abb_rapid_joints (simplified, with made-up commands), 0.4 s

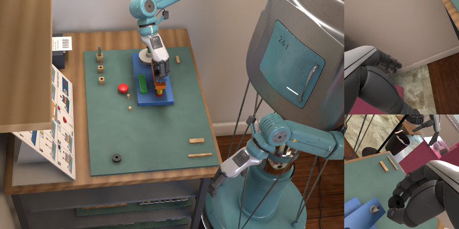R joints 3 52 -5 101 89 -80 -74, 342 -330 948, 1 4 -100, 11 99 4, 21, tips 16 28 124, 24 64 125, 6 65 125. L joints 0 6 -25 120 -12 -81 25, 390 124 921, 0 0 -100, -100 0 0, 96, tips 15 12 123, 21 -106 124, 4 -106 125. Torso joints 429. Base. Camera 1028 626 2105, -41 -51 -76, -83 55 8
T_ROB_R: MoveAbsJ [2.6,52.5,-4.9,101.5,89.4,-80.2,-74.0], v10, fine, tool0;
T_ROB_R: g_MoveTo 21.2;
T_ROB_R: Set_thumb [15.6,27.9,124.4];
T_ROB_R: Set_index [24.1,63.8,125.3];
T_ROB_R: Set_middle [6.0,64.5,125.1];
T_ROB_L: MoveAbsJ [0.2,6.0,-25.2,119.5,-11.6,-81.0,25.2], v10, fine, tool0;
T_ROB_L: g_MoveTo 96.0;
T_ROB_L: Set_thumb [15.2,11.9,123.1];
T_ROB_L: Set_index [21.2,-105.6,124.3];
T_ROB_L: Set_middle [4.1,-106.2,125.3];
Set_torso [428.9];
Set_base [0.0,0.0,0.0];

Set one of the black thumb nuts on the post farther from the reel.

T_ROB_R: MoveAbsJ [-2.4,54.8,-1.7,102.3,92.1,-80.9,-78.1], v80, fine, tool0;
T_ROB_R: g_MoveTo 6.3;
T_ROB_R: Set_thumb [16.6,44.0,120.1];
T_ROB_R: Set_index [22.8,56.2,123.2];
T_ROB_R: Set_middle [6.4,56.6,122.1];
T_ROB_L: MoveAbsJ [0.1,6.0,-25.3,119.5,-11.7,-81.1,25.2], v10, fine, tool0;
Set_base [-0.1,-0.1,0.0];
